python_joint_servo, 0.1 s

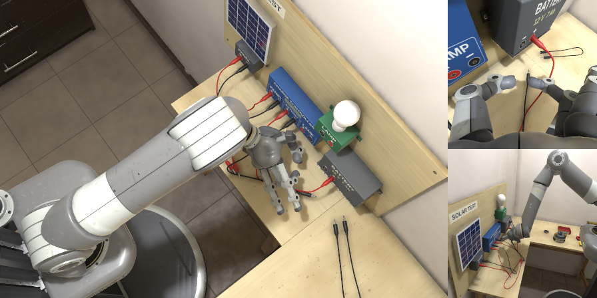R joints 9 52 23 119 88 -73 76, 625 -78 108, 49 -61 -62, -68 -71 17, 22, tips 0 -24 158, 30 125 157, 0 21 160, -30 125 157. Torso joints 844. Base. Camera 272 -275 1388, 15 26 -95, 85 -52 0
arm.servo_j([0.159, 0.906, 0.401, 2.080, 1.529, -1.277, 1.328])
arm.gripper.move(0.022)
arm.move_thumb(0.000, -0.024, 0.158)
arm.move_index(0.030, 0.125, 0.157)
arm.move_middle(0.000, 0.021, 0.160)
arm.move_ring(-0.030, 0.125, 0.157)
torso.move(0.844)
base.move(0.000, 0.000, 0.000)

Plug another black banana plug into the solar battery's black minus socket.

arm.servo_j([0.143, 1.023, 0.374, 2.001, 1.479, -1.292, 1.369])
arm.gripper.move(0.021)
arm.move_index(0.030, 0.124, 0.157)
arm.move_middle(0.000, 0.021, 0.161)
